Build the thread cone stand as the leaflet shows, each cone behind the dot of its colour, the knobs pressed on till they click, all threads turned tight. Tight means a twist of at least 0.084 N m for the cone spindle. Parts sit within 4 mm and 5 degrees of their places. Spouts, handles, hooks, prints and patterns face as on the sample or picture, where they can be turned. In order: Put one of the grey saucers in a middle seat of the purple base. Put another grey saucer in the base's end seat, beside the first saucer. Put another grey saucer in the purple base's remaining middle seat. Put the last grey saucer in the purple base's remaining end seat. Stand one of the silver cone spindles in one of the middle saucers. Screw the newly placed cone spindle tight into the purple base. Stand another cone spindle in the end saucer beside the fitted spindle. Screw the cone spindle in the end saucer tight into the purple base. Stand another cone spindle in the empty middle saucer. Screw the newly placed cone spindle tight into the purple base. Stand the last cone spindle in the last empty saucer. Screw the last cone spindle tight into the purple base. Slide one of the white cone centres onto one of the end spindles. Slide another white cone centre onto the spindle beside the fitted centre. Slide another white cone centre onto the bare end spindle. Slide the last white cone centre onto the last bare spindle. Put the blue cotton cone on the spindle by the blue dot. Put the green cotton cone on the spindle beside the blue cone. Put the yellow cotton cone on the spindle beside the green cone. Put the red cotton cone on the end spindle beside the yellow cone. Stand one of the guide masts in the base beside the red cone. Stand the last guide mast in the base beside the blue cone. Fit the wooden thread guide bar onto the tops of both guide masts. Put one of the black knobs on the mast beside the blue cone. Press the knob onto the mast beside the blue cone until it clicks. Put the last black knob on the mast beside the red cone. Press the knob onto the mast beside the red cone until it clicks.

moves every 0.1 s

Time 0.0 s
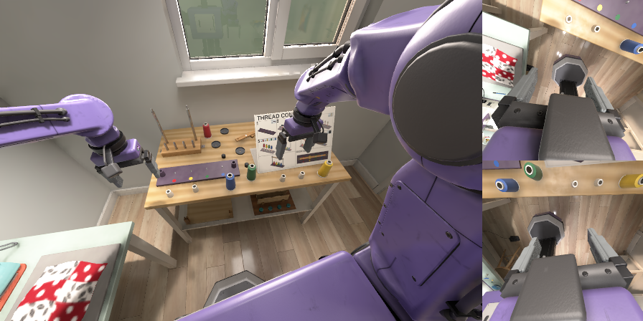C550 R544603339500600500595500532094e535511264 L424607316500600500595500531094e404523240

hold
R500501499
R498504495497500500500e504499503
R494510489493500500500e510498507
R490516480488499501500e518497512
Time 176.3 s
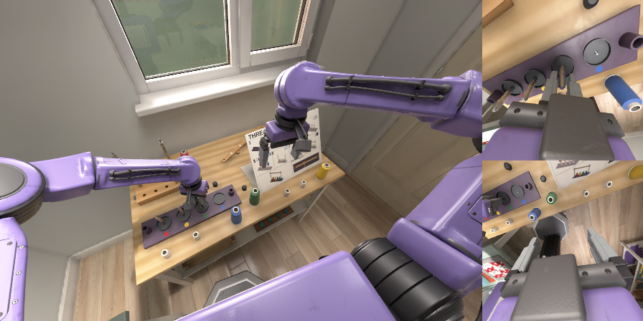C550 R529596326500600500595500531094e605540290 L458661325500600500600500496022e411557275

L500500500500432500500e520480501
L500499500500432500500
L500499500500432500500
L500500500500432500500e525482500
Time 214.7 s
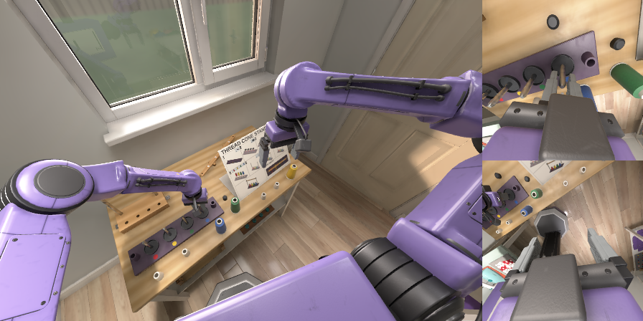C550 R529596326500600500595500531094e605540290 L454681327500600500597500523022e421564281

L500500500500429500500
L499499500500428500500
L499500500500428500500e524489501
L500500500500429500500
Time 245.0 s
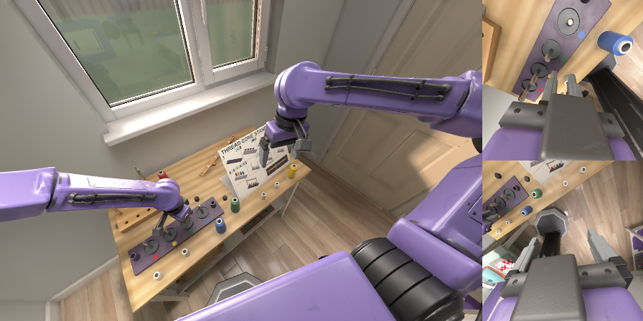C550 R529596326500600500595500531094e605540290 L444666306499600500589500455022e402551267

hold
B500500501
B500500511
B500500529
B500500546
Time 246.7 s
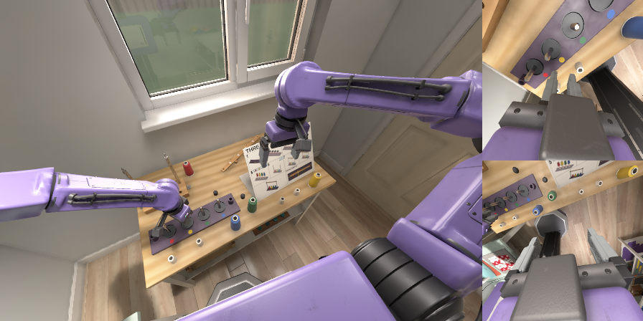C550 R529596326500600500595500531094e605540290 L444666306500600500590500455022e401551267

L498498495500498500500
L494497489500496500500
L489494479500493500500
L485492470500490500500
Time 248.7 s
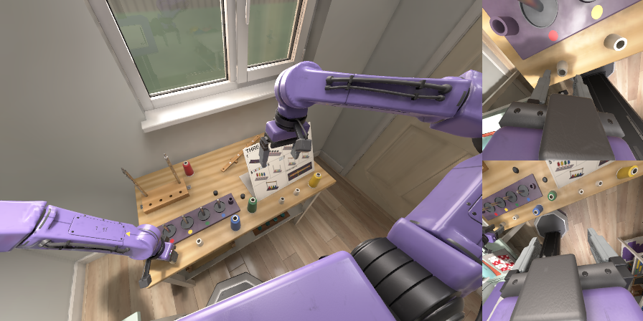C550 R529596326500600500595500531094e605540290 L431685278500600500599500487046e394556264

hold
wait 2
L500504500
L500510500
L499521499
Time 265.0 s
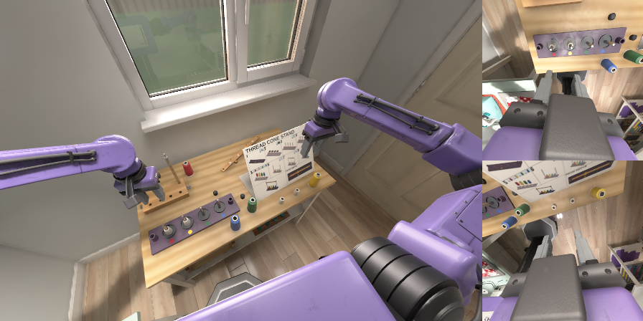C550 R565615350500600499593501537046e619566287 L430623308501600500597499523040e396530243

R511571507 L483485486e490497478
R510571507 L484494487500500501500e490500482
R511571507501499500500 L481498484
R511571507 L476500479
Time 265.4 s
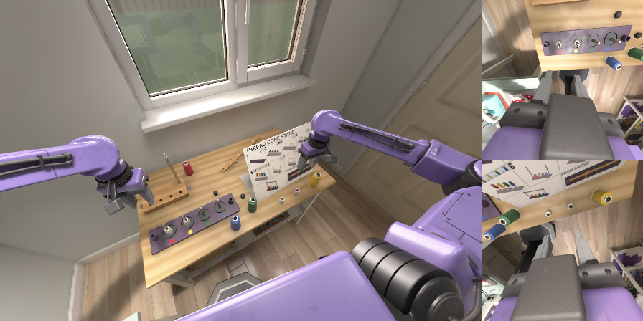C550 R568636352500600499593500537046e621572287 L425621304500600500597500523040e393529235

R511571507 L476500479
R510570506 L479500482
R510571507 L487500489
R511571508501499500500
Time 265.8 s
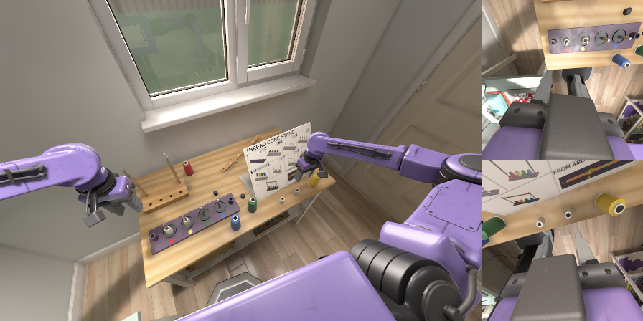C550 R572663354500600499593500537046e618573292 L418621298500600501597500523040e389531228

R511568508
R510562507
R507547505
R504532503
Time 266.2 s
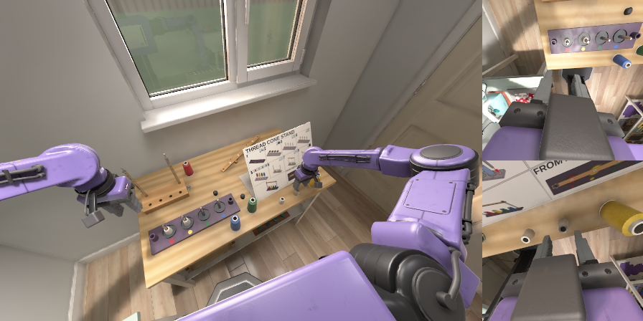C550 R575682356500600499592500538046e611574301 L418621297500600500597500523040e388531226

R501517502
L500500499
hold
hold
hold
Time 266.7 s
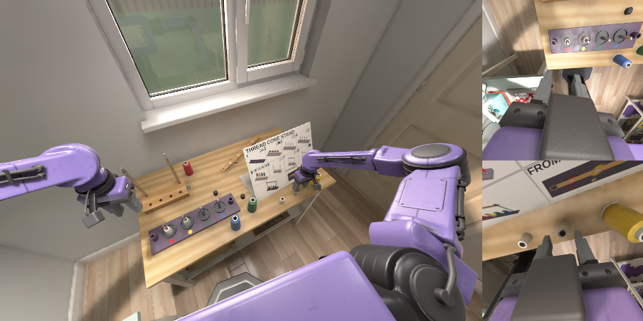C550 R576686357500600500592500538046e609575303 L418621297500600500597500523040e388531227

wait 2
R500505499
R500511499
R500521499e494510507
R500528499
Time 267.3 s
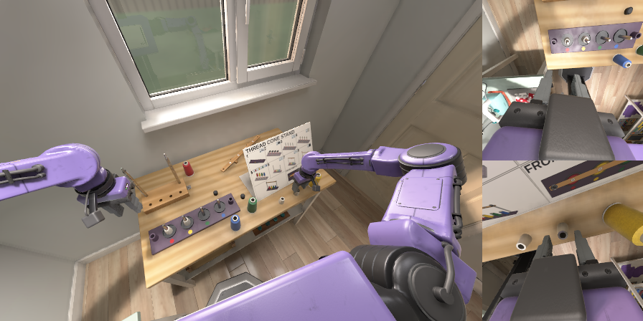C550 R576689356500600500592500538046e608577304 L418621297500600500597500523040e388531227

R500527499501500500500
R500521500
R500512500
hold
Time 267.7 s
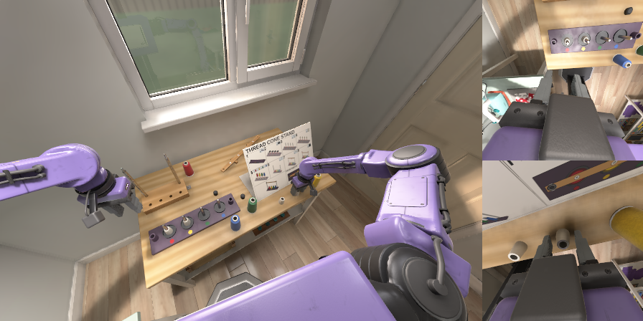C550 R576697356500600500592500538046e605580307 L418621297500600500597500523040e388531227

hold
hold
R500500500500500500476
hold
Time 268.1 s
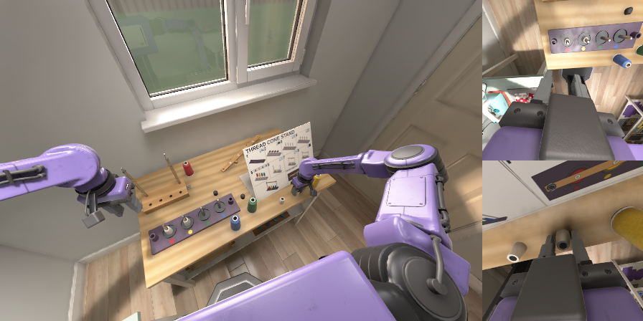C550 R576697356500600501592500538027e605580307 L418621297500600500597500523040e388531227

hold
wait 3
R500494500
R498486499
R489475497
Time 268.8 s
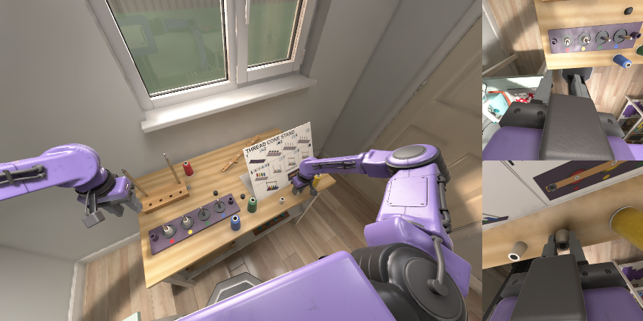C550 R576695356500600501592500538026e605580306 L418621297500600500597500523040e388531227

R478467495500499500500
R465461492
R456459490e498482500
R450458489499499500500e494481503
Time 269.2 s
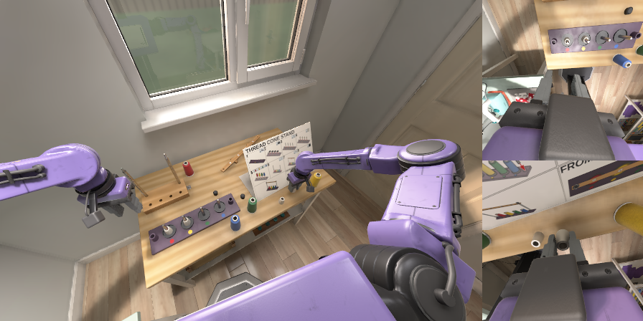C550 R566683354500600501592500539026e607574305 L418621297500600500597500523040e388531227

R447458488499498500500e490482506
R446460488e486481509
R444464488500498500500
R441470487
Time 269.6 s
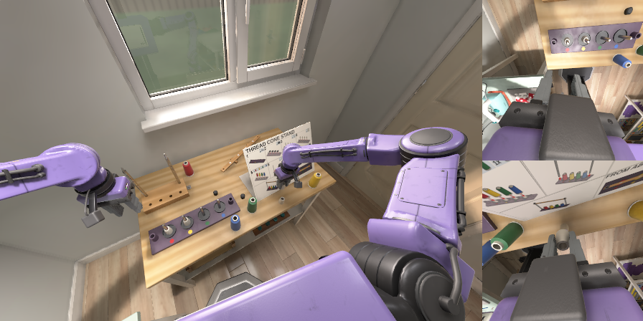C550 R548670350500600501591500541026e602567308 L418621297500600500597500523040e388531227

R439476486500498500500
R442483487e464486519
R449490488e467491516
R463495491500499501500
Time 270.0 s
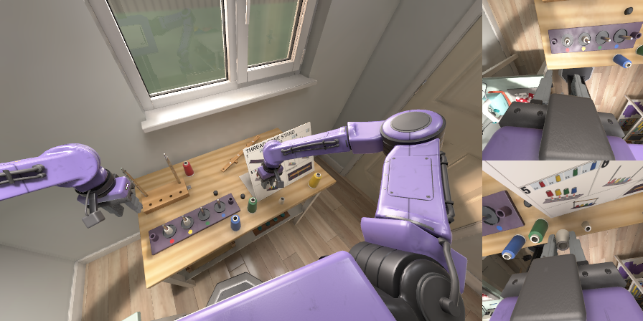C550 R529663346501600501591499542026e591562314 L418621297500600500597500523040e389531227

R474498494500499501500
R480499495
R477500495
R466501493500499500500
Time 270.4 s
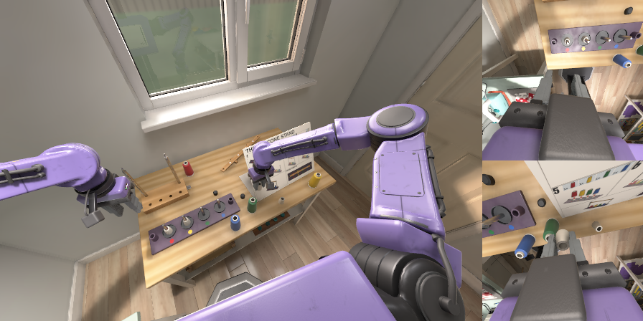C550 R520662344500600501590500543026e584560317 L418620297500600500597500523040e388531227

R453502490500498500500e461501513
R442503488e453503513
R436504486500498501500e447506512
R434506485500498501500e444508509
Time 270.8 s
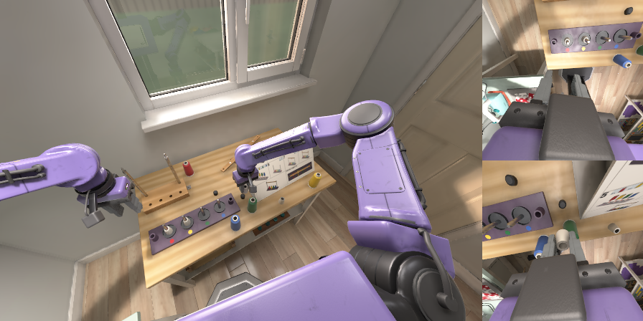C550 R503664340500600500590500545026e569561321 L418621297500600500597500523040e388531227

R435508485e443511506
R439509486501498501500e446514503
R444508487
R457506490
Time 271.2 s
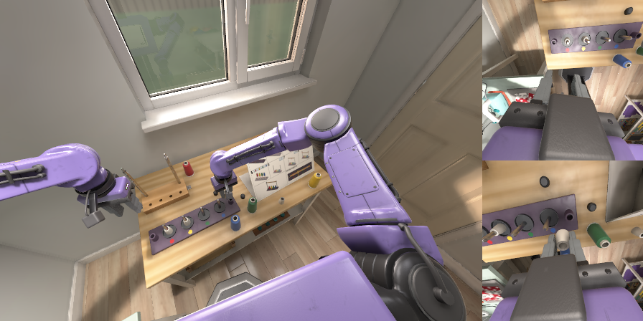C550 R482667336500600501589500547026e550565322 L418621297500600500597500523040e388531227

R470504493
hold
R494501499
hold
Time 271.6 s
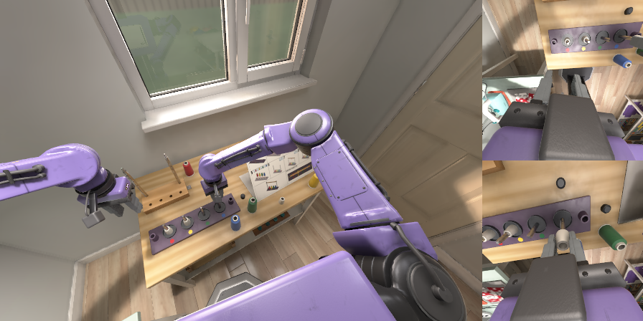C550 R474668334499600501588500547026e544566322 L418621297500600500597500523040e388531227

hold
hold
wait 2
R500504500499500499500
R500509501 L500500500
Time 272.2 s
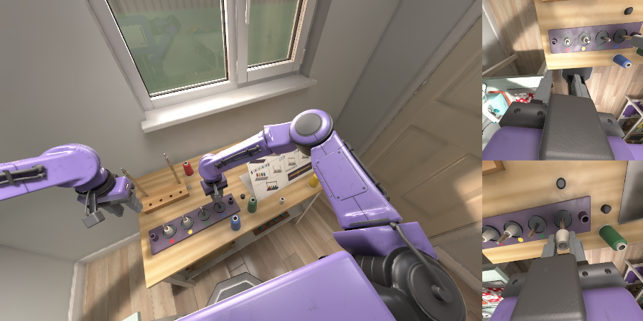C550 R474668334499600501588500547026e543567322 L418621297500600500597500523040e388531227

R500514501
R500517500
R500521500e496515501
R500526500e494520501
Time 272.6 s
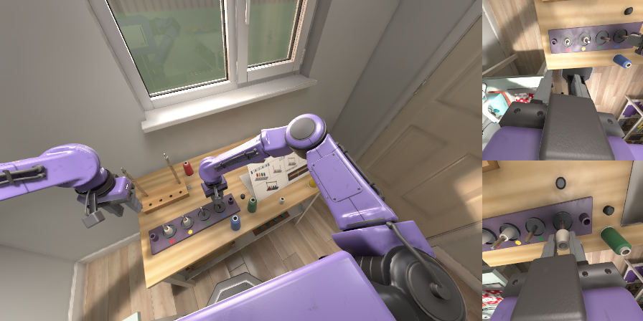C550 R474673334500600500588500547026e542570322 L418621297500600500597500523040e388531227

R501534500e493526501
R500539500 Le498502499
R500537500
R500532500
